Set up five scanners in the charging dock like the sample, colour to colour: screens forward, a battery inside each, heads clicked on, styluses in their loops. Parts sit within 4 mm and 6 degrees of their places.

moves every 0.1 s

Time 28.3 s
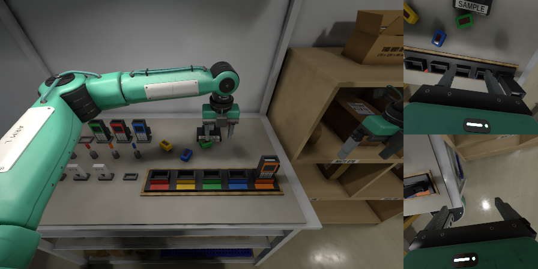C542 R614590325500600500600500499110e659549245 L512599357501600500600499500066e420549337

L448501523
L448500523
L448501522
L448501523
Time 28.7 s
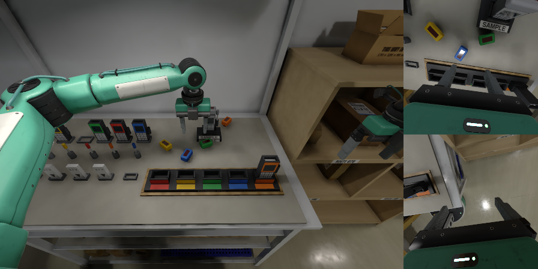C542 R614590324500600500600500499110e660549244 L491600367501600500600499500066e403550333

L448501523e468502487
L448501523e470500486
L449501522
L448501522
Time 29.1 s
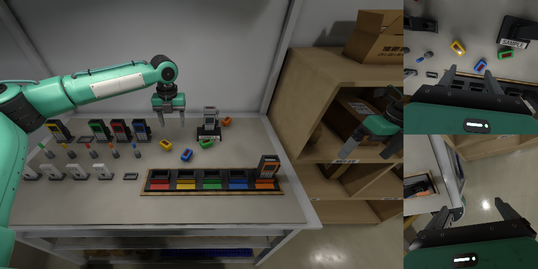C542 R614589324500600500600500499110e660549244 L469600377501600500600499500066e390551327

L448500522
L447501522
L449501522e483501489
L450502522e487498491
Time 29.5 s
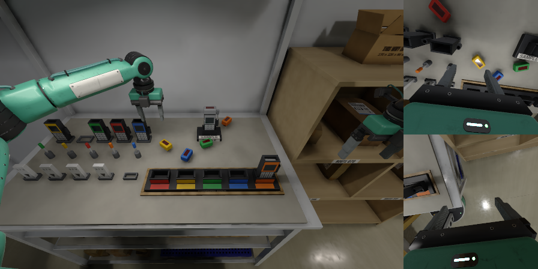C542 R614590324500600500600500499110e660549244 L447601387501600500600499500066e381553321

L456504519
L462506515
L475506510
L485506506
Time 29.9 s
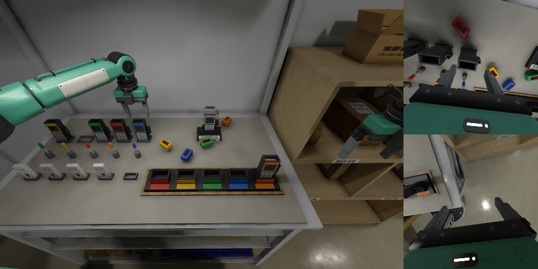C542 R614589325500600500600500499110e660549244 L432603394501600500600499500066e377553318

L494504502
hold
hold
hold
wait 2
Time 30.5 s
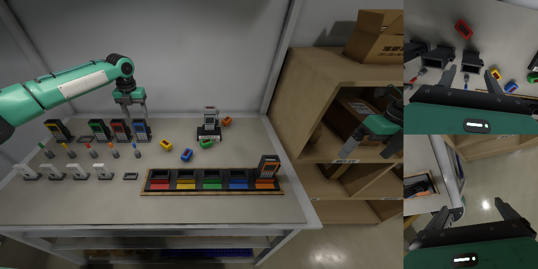C542 R614589324500600500600500499110e660549244 L430604395501600500600499500066e376554318

L501499499
hold
hold
hold
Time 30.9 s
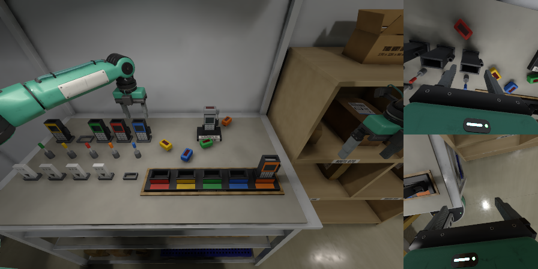C542 R614589324500600500600500499110e660549244 L431604395501600500600499500066e376554318

L499506497
L499513496500500501500
L499520497
L499522499
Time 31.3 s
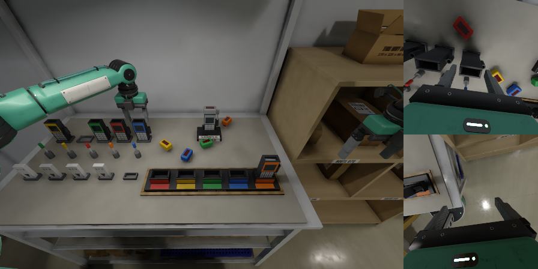C542 R614589325500600500600500499110e660549244 L430611394500600500600500500066e376556318

L499518499
L499510499
L500504499
hold
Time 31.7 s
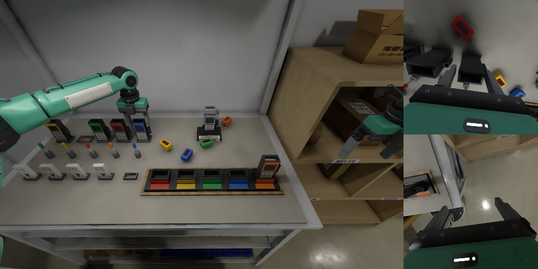C542 R614589324500600500600500499110e660549244 L430615394500600500600500500066e376558318

L500499499
L499499499500500500460
L499499499500500500460
L499499499500500500460
